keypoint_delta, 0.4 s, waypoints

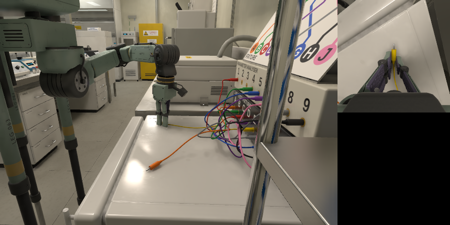R -18 291 727, -5 100 2, 52 0 86, 11. Base. Camera 309, 0 33 94, 100 0 0

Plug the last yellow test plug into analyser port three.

R519443494510499504488499491
